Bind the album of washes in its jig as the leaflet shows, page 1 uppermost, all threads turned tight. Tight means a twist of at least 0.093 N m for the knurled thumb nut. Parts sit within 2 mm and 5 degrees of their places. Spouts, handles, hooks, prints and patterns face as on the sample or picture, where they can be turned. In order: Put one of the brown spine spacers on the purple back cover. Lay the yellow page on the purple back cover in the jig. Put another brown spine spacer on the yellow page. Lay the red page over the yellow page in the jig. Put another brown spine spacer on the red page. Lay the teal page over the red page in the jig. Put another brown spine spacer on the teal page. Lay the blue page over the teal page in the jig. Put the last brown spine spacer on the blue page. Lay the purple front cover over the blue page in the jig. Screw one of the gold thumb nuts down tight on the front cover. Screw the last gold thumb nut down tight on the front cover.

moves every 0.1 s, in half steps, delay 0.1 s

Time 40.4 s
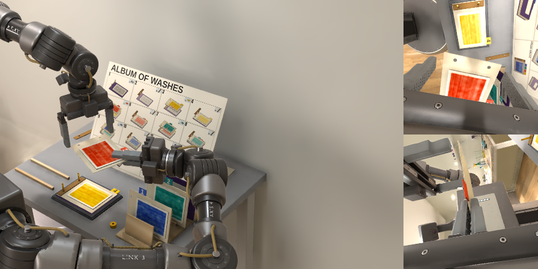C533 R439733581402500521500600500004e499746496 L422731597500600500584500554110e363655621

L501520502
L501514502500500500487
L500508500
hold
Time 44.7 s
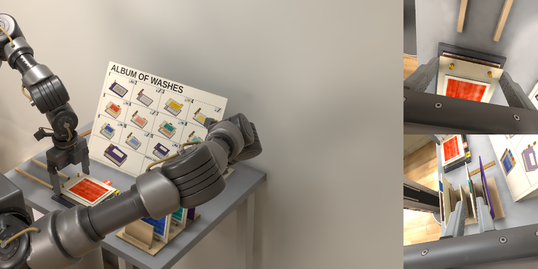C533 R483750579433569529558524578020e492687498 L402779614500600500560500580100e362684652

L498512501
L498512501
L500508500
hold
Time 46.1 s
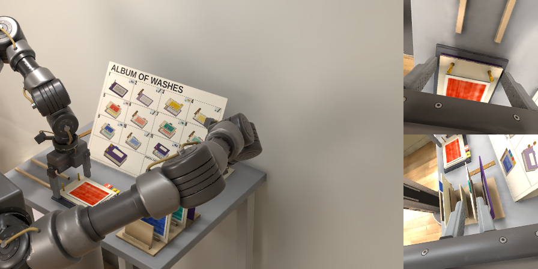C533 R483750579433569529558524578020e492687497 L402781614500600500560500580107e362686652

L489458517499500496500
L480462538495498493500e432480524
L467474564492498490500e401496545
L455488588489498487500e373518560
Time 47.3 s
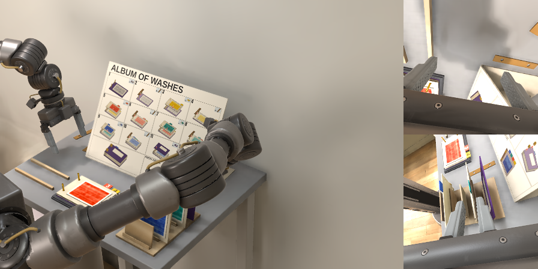C533 R483750579433569529558524578020e492687497 L396773657526595481557501582107e317696670

L562500570492496486500
L543500545496498489500
L526500524
L513500510
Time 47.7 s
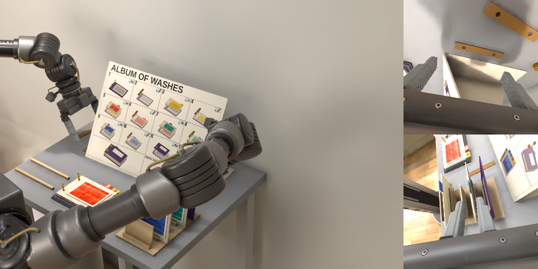C533 R483750579433569529558524578020e492687497 L408774671535590476556501583107e323700671

hold
L501500497500500500500
hold
hold
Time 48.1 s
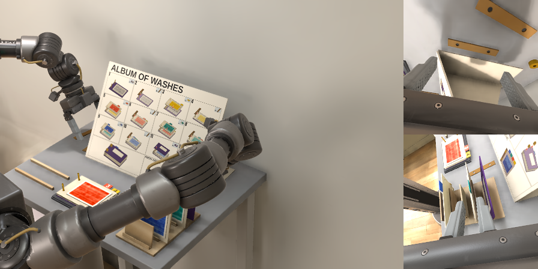C533 R483750579433569529558524578020e492687497 L410774673536590476555500583107e324700671

R497508499 L500506500
R495518498 L500516500
R490536495 L500530500
R485550495e516534492 L499542498
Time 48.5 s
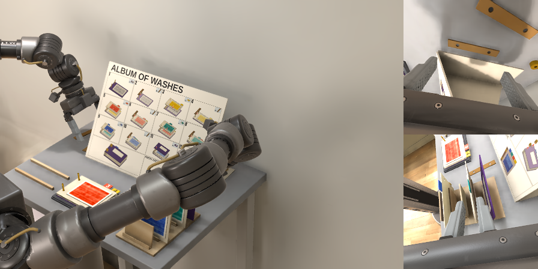C533 R483751579433569529558524578020e492688497 L410775673536590476556500583107e325701671

R483558494e519542493 L499544498
R483556494e515536494 L500538500
R487544494 L500526500
R490530495 L500514500
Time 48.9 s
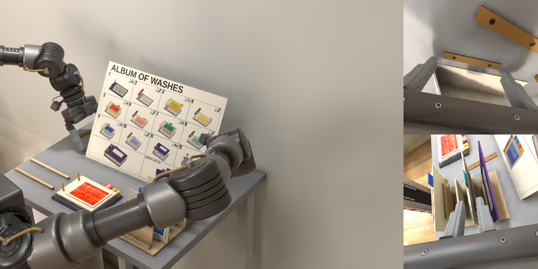C533 R480762578433569529558524578020e495695496 L410783672536590476556500583107e325705673

L500504500
hold
R500500500
R500500500500500500480 L500502500500500500486
hold
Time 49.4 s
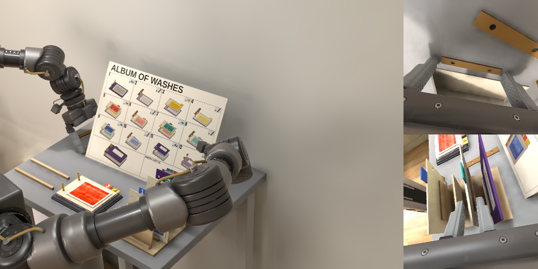C533 R478766578433569529558524578020e496697496 L410785672536590476556500583107e325706673

hold
hold
hold
hold
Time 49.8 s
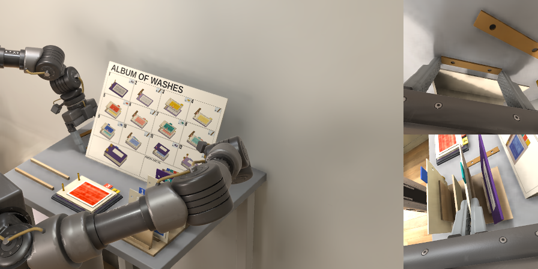C533 R478766578433569529558524578004e496697496 L410785672536590476556500583095e325707673

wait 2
R503490501 L500492500
R504474505 L500480500
R507448512 L499458496
R510424515 L490444491
R514404520 L474440478
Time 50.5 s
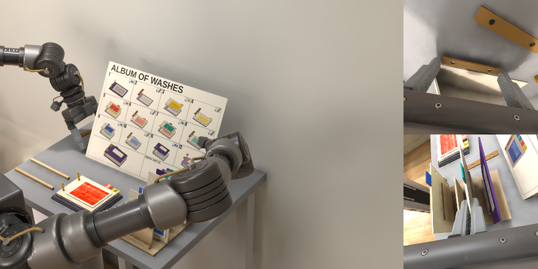C533 R479761578433569528558525578004e495694496 L410781672536590476555500583095e325705672

R512392521500502500500 L460448462e450470494
R502396521494502507500 L449466440500502500500e440480495
R486412514487504516500 L445484418500504500500e441492497
R466442507474508527500 L459496400498504501500e457500500
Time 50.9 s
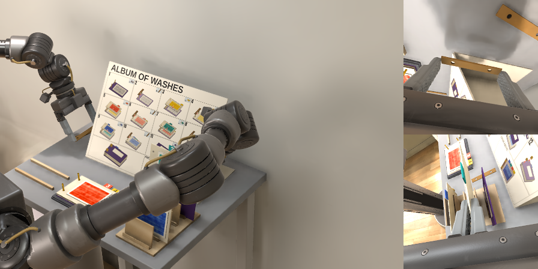C533 R481741582433568528559526577004e490685500 L403771665536590476556500583095e316699671

R447466501465512537500 L478500388498504501500e484496498
R429490493456514547500 L499500380498504501500
R417500491453516555500 L511500373500504500500
R412504489450516558500 L517502371500504500500
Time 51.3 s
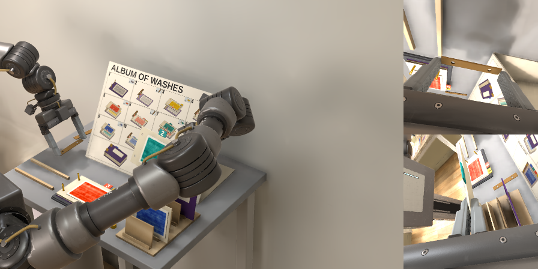C533 R471732583420556520554555563004e491687504 L397771644536590475558500582095e311698671

R413502491447516557500 L518504379498504501500
R414502493447516557500 L514506398e564482492
R416502494448518554500 L508510422498502501500e558482488
R429500493455516550500 L505508453e538492492
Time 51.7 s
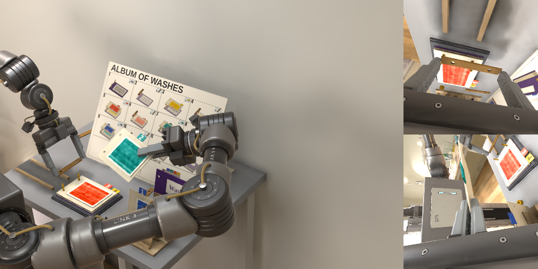C533 R453733582405528514531590532004e499714503 L400771621535590474559500581095e324695670

R440500495463514542500 L503508475
R454500498472510532500
R470500501483508522500 L499502498
R485498499492504512500
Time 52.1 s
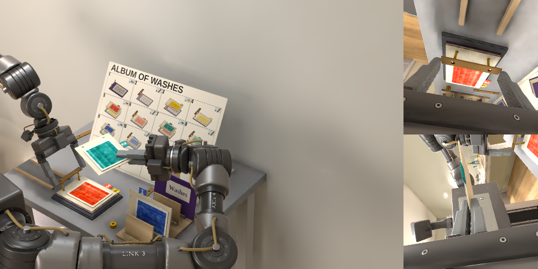C533 R441733581402504519505600504004e499745499 L401773614535590474560500580095e330694669

hold
hold
L500500500
hold
R500500500 L502500499
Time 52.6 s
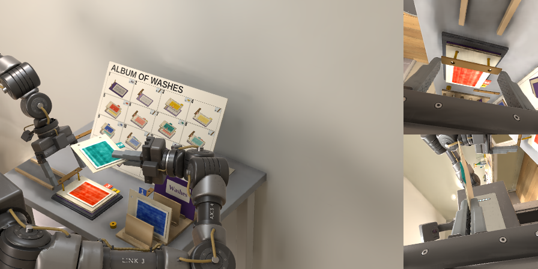C533 R439733581402500521500600500004e498750499 L401773614535590474560500580095e330694669

L507502495
L509502495
L509504495
L506508498
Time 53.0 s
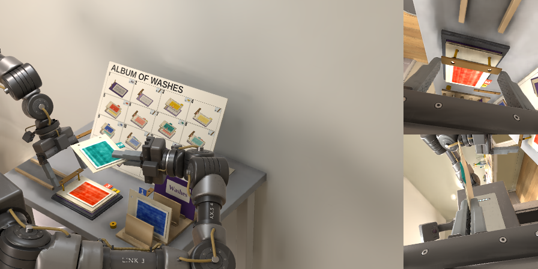C533 R439733581402500521500600500004e498750499 L403773613535590474560500580095e331695668

L502510499
L500500500
hold
hold
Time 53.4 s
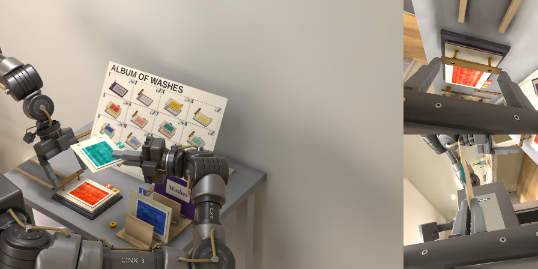C533 R439733581402500521500600500004e498750499 L403774613535590474560500580095e332695668

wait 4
L500498500
hold
L501500502
L501506502
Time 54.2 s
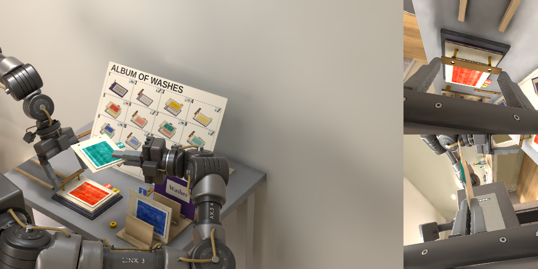C533 R439733581402500521500600500004e498750499 L403774613535590474560500580095e332695668

L500510500
L500500500
hold
hold
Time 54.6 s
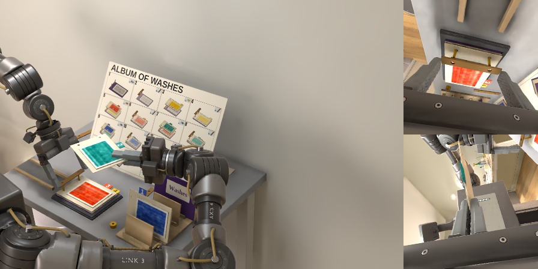C533 R439733581402500521500600500004e498750499 L403774613535590474560500580095e332695669

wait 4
L500498500
hold
L499500498
L499506498
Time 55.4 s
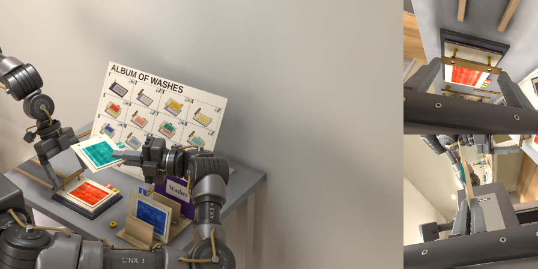C533 R439733581402500521500600500004e498750499 L403774613535590474560500580095e332695668

L500510500
L500500500
hold
hold
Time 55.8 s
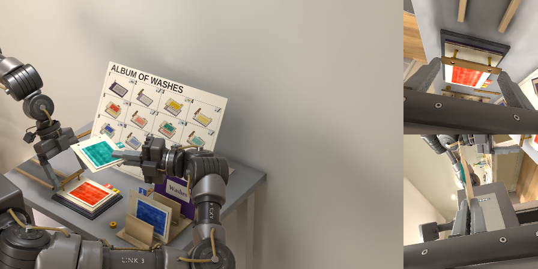C533 R439733581402500521500600500004e498750499 L403774613535590474560500580095e332695669

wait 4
L500498500
hold
L500502500
L500508500
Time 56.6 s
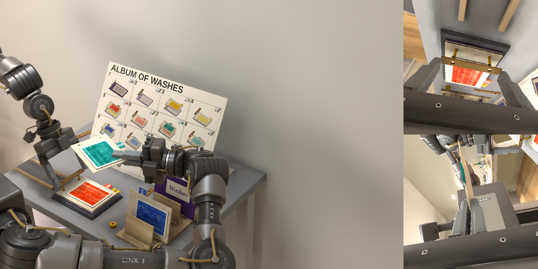C533 R439733581402500521500600500004e498750499 L403773613535590474560500580095e332695668

L500510500
L500500500
hold
hold
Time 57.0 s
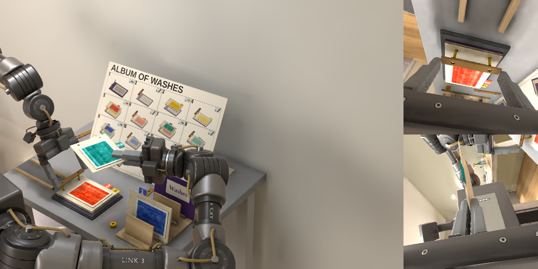C533 R439733581402500521500600500004e498750499 L403774613535590474560501580095e332696669

hold
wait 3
L498498501
hold
L500504500
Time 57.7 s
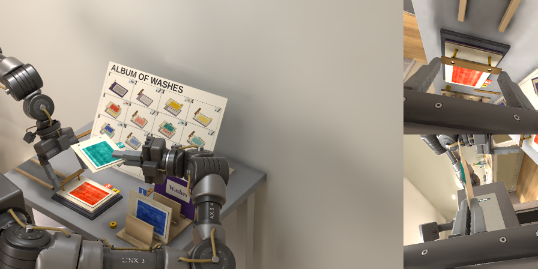C533 R439733581402500521500600500004e498750499 L403774613535590474560500580095e332695669

L500508500500502500500
L500512500
L500510500
L500510500
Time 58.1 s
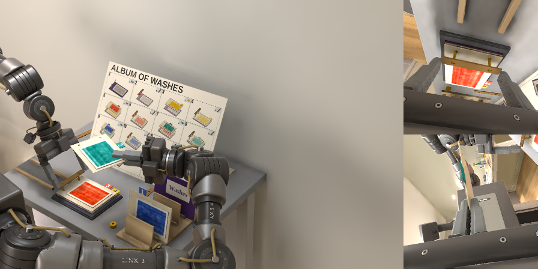C533 R439733581402500521500600500004e498750499 L403775613535590473560500580095e332696669

L500510500
L500512500
L500512500
L499510498
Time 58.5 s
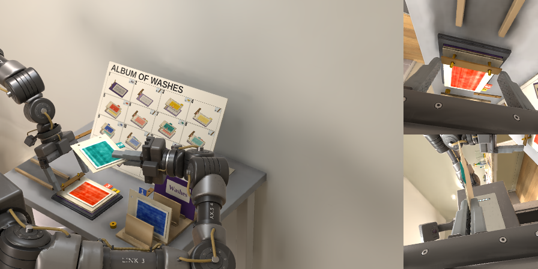C533 R439733581402500521500600500004e498750499 L403777613535590473560500580095e333698669

L499510498
L500510500
L500508500
L500504500
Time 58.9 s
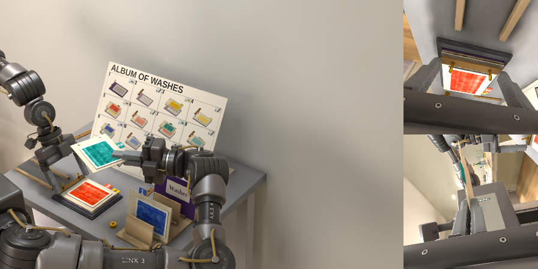C533 R439733581402500521500600500004e498750499 L403779613535590474560500580095e333700670

hold
hold
L500500500500500500509
hold
hold
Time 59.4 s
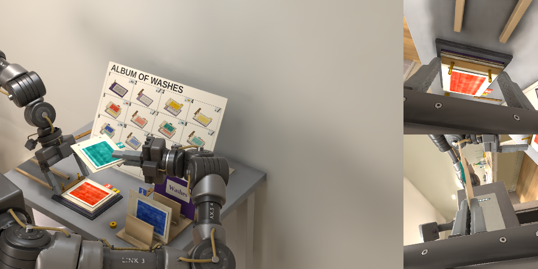C533 R439733581402500521500600500004e498750499 L403780613535590473560500580095e334700670

hold
hold
L498494501503500501500
L498486501504500505500
L500474500507500508500
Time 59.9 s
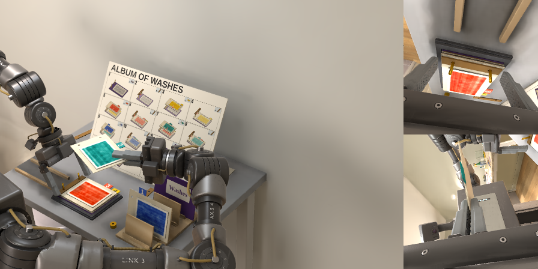C533 R439733581402500521500600500004e498750499 L403780613534590474560500580104e334700670

L504460499509502512500
L509442495512508515500
L516422492515514518506e540412448
L527400485520520518500e548396430
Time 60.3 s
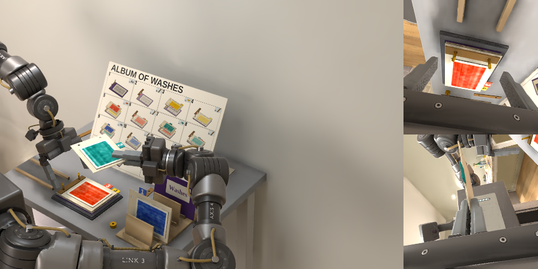C533 R439733581402500521500600500004e498750499 L403772613527594479562500578104e338691665

L533386481520524518500e549394417
L539378478521526520500e550396403
L540380476521526520500e551404392
L542390471519524516500e551414384
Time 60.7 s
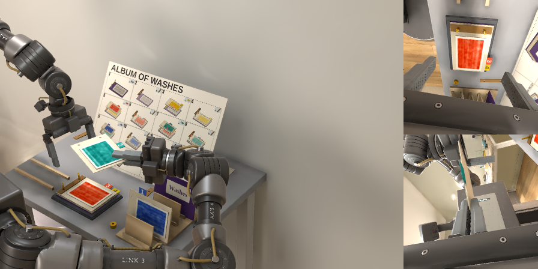C533 R439733581402500520500600500004e498750499 L409751610512599488573499568110e347670650

L544408464516520513500
L543432456511516511500
L538458455507510508500
L530482462
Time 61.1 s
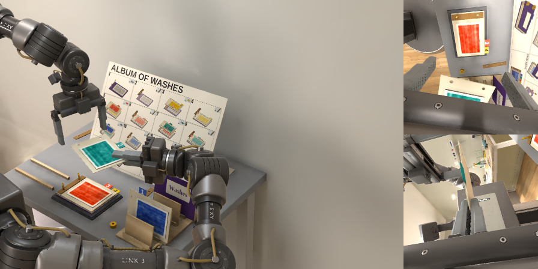C533 R439733581402500520500600500004e498750499 L418732603501600498583500556110e357656628

L520496475
L508500488
hold
hold
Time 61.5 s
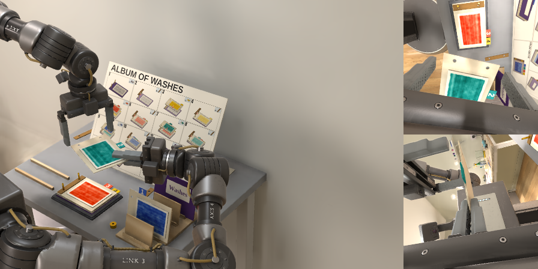C533 R439733581402500521500600500004e498750499 L422729597500600500584500555110e362654620

L500500500
hold
L500504500
L500510500
L500516500
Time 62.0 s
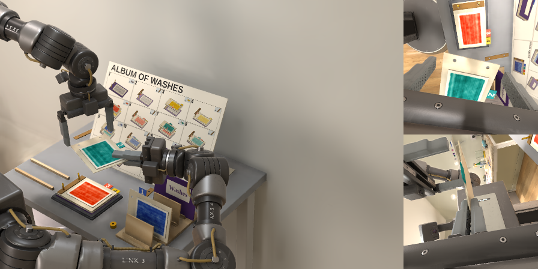C533 R439733581402500521500600500004e498750499 L422729597500600500584500555110e362655620

L502520499
L502518499
L500514500500502500486
L497508499
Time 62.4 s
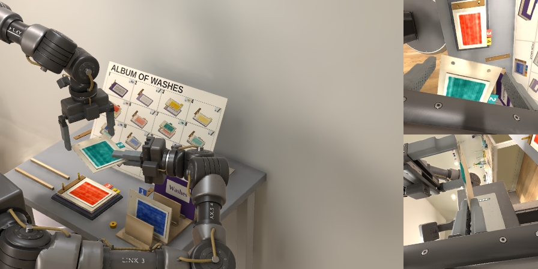C533 R439733581402500521500600500004e498750499 L423733597500600500584500555110e364656622

L497504499
hold
R500498500500500500516
hold
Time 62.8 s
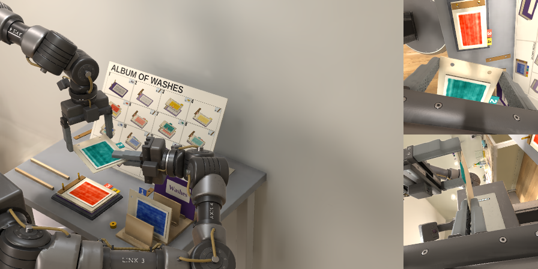C533 R439733581402500520500600500004e498750499 L423734597500600500584500554099e364657623

L500500500
hold
R500500500
R510500498 L495500508
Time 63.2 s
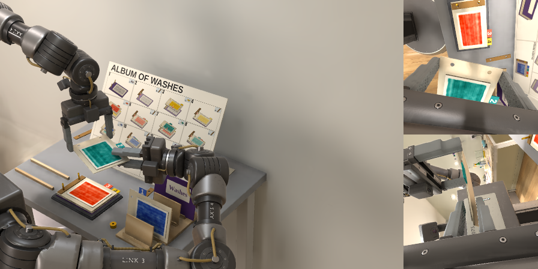C533 R439733581402500520500600500020e498750499 L423734597500600500584500554099e364657622

R524500495 L488502518
R548502490503500497500 L477512530500496500500
R569504484506498493500 L466526539500492500500
R577510479513496484500 L455548545500486500500e470522557
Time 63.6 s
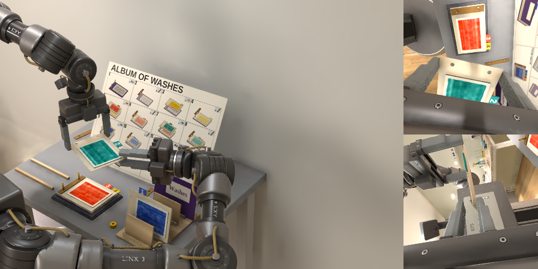C533 R446733579402501520501600502020e499747497 L420736601500600500583500556099e362657625

R572516474524492474500 L451570545500480500500e473532564
R558524473538488460500 L449592539500474500500e482546569
R545530472549484449500 L448604533500470500500e492558568
R536534471555482442500 L453608527500470500500e498562561
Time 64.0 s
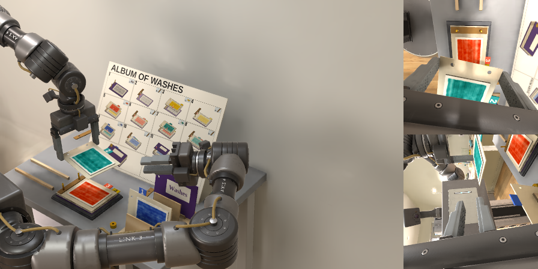C533 R459737574403517516520596521020e501725495 L410751609500600500574500567099e357664638

R533536470556482440500 L459602522500474500500
R532536472555482438500 L467584515500480500500
R535536474555482438500 L478566509500486500500
R534532478551482444500 L487544505500492500500
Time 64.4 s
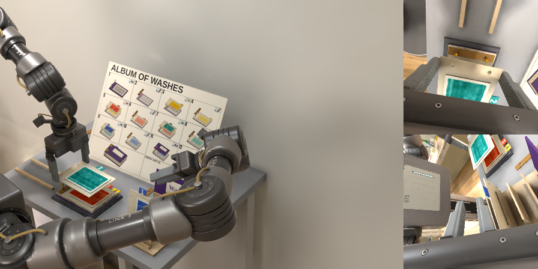C533 R466744569415549518550565557020e498702491 L403770613500600500562500579099e357676649

R531528481545484450500 L495526504
R523520487535488463500 L501510502
R513514490522492474500
R507508495512496487500
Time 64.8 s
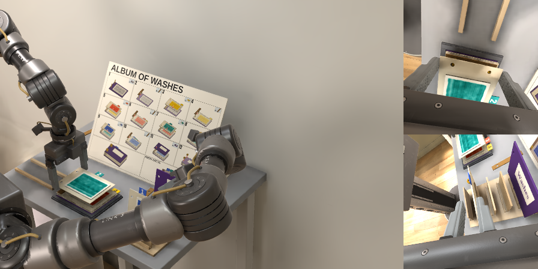C533 R472749565431567527558529576020e495693482 L402775614500600500560500580099e359680651

hold
hold
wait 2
L502500499
L504502499500502500500
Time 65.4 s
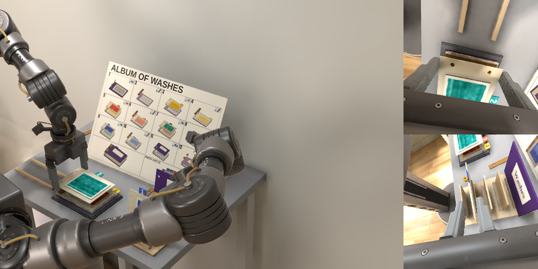C533 R472750565433568529558524578020e495693480 L402775614500600500560500580099e359680651

L504508499
L502510499
L500512500
L500512500
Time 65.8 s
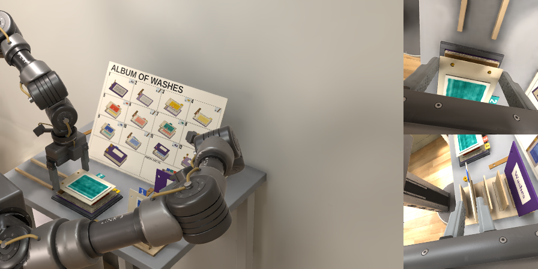C533 R472750565433568529558524578020e495693480 L402776614500600500561500580099e360681651

L500512500
L500512500
L500512500
L500510500
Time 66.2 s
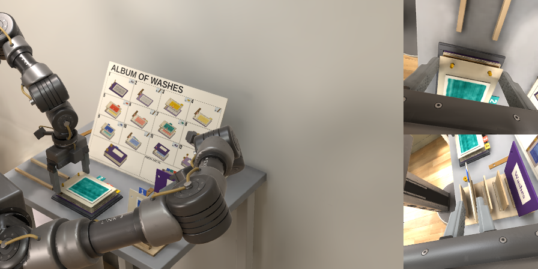C533 R472750565433568529558524578020e495693480 L402778614500600500561500580099e361683651

L500510500
L500510500
hold
L498502501
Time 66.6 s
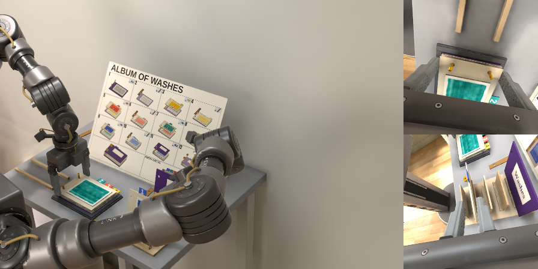C533 R472750565433568529558524578020e495693480 L402780614500600500561500580099e362685652

hold
hold
L498500501501500502510
L498500501501500502507
hold
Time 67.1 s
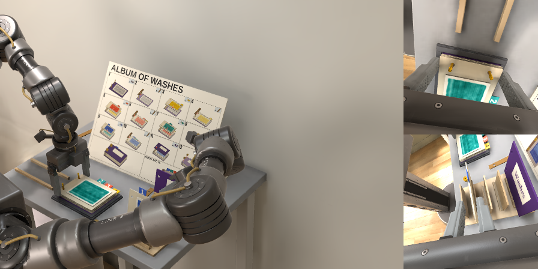C533 R472750565433568529558524578020e495693480 L402781614500600500561500580104e361685652

hold
hold
L500494500
L500488500
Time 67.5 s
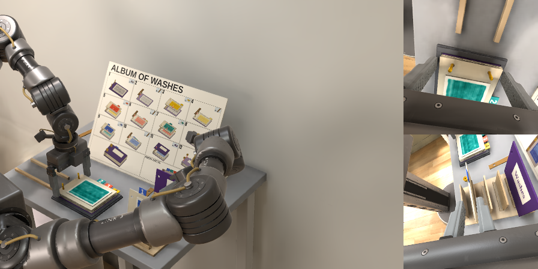C533 R472750565433568529558524578020e495693480 L402781614499600500561500580106e362685652

L499476503e487478494
L497468508e479472495
L491464527499502498500
L484468547500504500500
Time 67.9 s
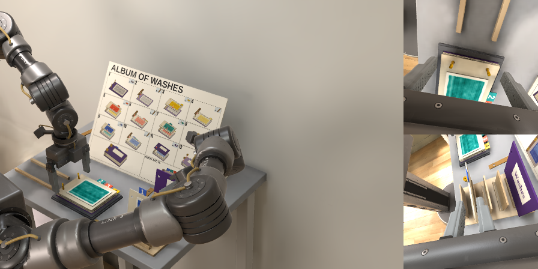C533 R472750565433568529558524578020e495693480 L402777614499600500561500580106e360681651

L473480575500504500500
L465492593500506500500
L460502608500506500500
L462504613502508499500e425512533
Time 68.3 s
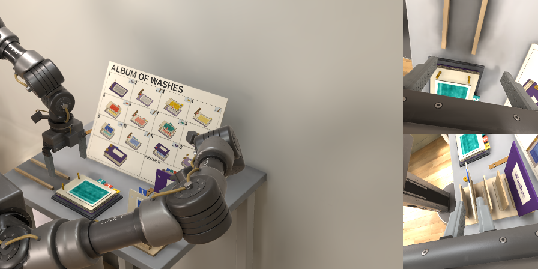C533 R472750565433568529558524578020e495693480 L397772628500600500563500578106e347680657

L470506617502508499500e437514526
L482504614502508499500e453512518
L499506614501508502500
L515504616501508502500
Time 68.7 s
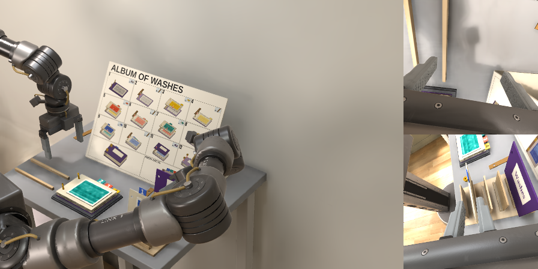C533 R472750565433568529558524578020e495693480 L391773650500600500567500574106e334683663

L527506618502508499500
L533506618502506499500
L534504609502506499500
L532504593502506499500e554510490
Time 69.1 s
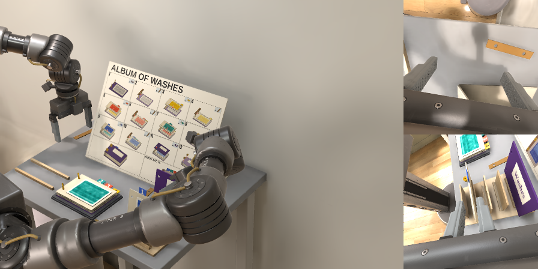C533 R472750565433568529558524578020e495693480 L395774674500600499571501571106e337687664

L525502570
L517500545502504499500
L511500524
L505500509
